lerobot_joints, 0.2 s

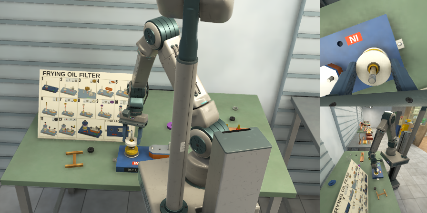R joints -32 34 -9 124 31 37 27, 378 205 104, -24 14 -96, 50 87 0, 53. Torso joints 600. Base. Camera -828 419 1060, 81 -22 -54, -24 -97 4
{"j1.pos": -32.5, "j2.pos": 33.7, "j3.pos": -8.9, "j4.pos": 123.8, "j5.pos": 31.5, "j6.pos": 36.8, "j7.pos": 26.7, "grip.pos": 48, "t1.pos": 600.0, "forward.pos": 0.0, "left.pos": 0.0, "turn_left.pos": 0.0}

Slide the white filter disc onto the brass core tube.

{"j1.pos": -31.4, "j2.pos": 36.2, "j3.pos": -7.7, "j4.pos": 123.7, "j5.pos": 32.8, "j6.pos": 34.5, "j7.pos": 25.1, "grip.pos": 46, "t1.pos": 600.0, "forward.pos": 0.0, "left.pos": 0.0, "turn_left.pos": 0.0}
